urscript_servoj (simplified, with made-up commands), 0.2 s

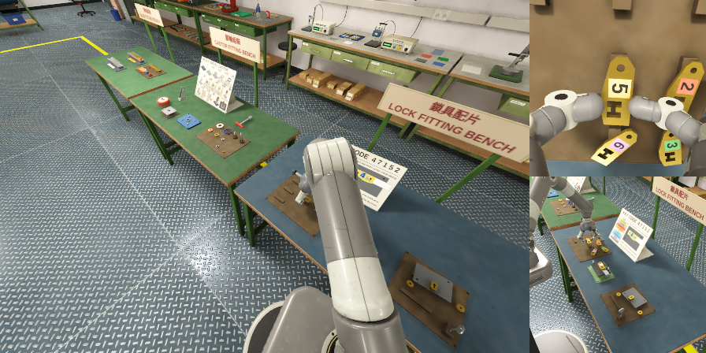R joints -42 58 -19 85 13 48 13, 605 301 48, 0 0 -100, 97 -23 0, 22, tips 0 -25 159, 30 98 175, 0 20 160, -30 103 174. Torso joints 929. Base. Camera 7 197 902, 55 33 -77, 51 -86 0
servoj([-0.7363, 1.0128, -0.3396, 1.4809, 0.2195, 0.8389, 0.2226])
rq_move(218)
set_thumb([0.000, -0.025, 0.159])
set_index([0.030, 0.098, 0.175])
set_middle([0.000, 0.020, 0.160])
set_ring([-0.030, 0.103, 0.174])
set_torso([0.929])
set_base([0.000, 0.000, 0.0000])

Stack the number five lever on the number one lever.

servoj([-0.7205, 0.9388, -0.3440, 1.5635, 0.2107, 0.8290, 0.1934])
rq_move(243)
set_thumb([0.000, -0.014, 0.153])
set_index([0.030, 0.094, 0.177])
set_middle([0.000, 0.004, 0.152])
set_ring([-0.030, 0.108, 0.170])
set_base([0.000, 0.000, -0.0005])
